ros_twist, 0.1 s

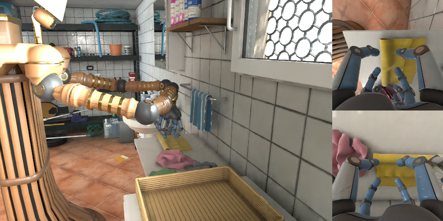R 700 -78 100, -7 1 -100, 75 65 -5, 72, tips 0 -46 178, 46 0 178, 0 46 178, -46 0 178. L 711 79 98, -8 1 -100, 75 66 -5, 71, tips 0 45 178, 45 0 179, 0 -45 179, -45 0 179. Base. Camera 264 -1393 611, 29 92 -25, 95 -31 -1

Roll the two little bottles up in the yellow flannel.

right_twist: {linear: {x: 0.044, y: -0.001, z: -0.032}, angular: {x: 0.04, y: -0.13, z: 0.00}}
right_gripper: {position: 0.067}
right_thumb: {thumb_x: 0.000, thumb_y: 0.025, thumb_z: -0.012}
right_index: {index_x: -0.035, index_y: 0.000, index_z: -0.014}
right_middle: {middle_x: 0.000, middle_y: -0.033, middle_z: -0.014}
right_ring: {ring_x: 0.041, ring_y: 0.000, ring_z: -0.013}
left_twist: {linear: {x: 0.041, y: -0.008, z: -0.033}, angular: {x: 0.04, y: -0.18, z: 0.00}}
left_gripper: {position: 0.064}
left_thumb: {thumb_x: 0.000, thumb_y: -0.037, thumb_z: -0.014}
left_index: {index_x: -0.054, index_y: 0.000, index_z: -0.026}
left_middle: {middle_x: 0.000, middle_y: 0.054, middle_z: -0.026}
left_ring: {ring_x: 0.054, ring_y: 0.000, ring_z: -0.026}
cmd_vel: {linear: {x: 0.000, y: 0.000}, angular: {z: 0.00}}
